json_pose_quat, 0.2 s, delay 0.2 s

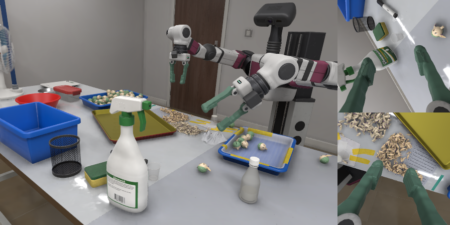R 529 69 195, 4 7 -100, 76 -65 -2, 37. L 495 558 188, 74 -8 -66, -66 -19 -72, 68. Camera 704 1179 402, -12 -94 -31, -99 11 5
{"right": {"position": [0.529, 0.069, 0.195], "rotation": [0.025, -0.907, -0.418, -0.035], "gripper": 0.037}, "left": {"position": [0.495, 0.558, 0.188], "rotation": [0.230, -0.694, 0.592, -0.340], "gripper": 0.068}}

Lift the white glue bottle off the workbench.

{"right": {"position": [0.529, 0.069, 0.196]}, "left": {"position": [0.449, 0.617, 0.187], "rotation": [0.159, -0.784, 0.492, -0.343]}}
